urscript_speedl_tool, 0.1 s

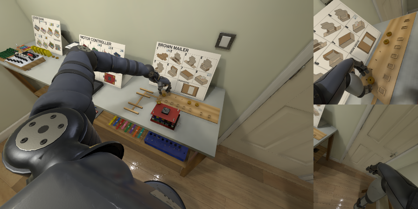R 545 291 -116, 0 100 0, 62 0 78, 96, tips 15 -12 123, 21 106 124, 4 106 125, -13 107 122, -28 104 102. L 51 578 590, 0 100 0, -87 0 -49, 32, tips 15 -23 125, 24 -70 125, 6 -70 125, -10 -40 66, -22 -39 60. Base. Head 38 50. Camera 622, 0 77 64, 100 0 0

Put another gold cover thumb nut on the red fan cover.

speedl(in_tool([0.000, 0.000, 0.000, 0.00, 0.00, 0.00]), a=5) # right
rq_move(0) # right
set_thumb([0.000, 0.000, 0.000]) # right
set_index([0.000, 0.000, 0.000]) # right
set_middle([0.000, 0.000, 0.000]) # right
set_ring([0.000, 0.000, 0.000]) # right
set_little([0.000, 0.000, 0.000]) # right
speedl(in_tool([-0.001, 0.002, 0.061, 0.00, 0.00, 0.00]), a=5) # left
rq_move(170) # left
set_thumb([0.000, 0.000, 0.000]) # left
set_index([0.000, 0.000, 0.000]) # left
set_middle([0.000, 0.000, 0.000]) # left
set_ring([0.000, 0.000, 0.000]) # left
set_little([0.000, 0.000, 0.000]) # left
set_base([0.000, 0.000, 0.00])
set_head([0.00, 0.00])
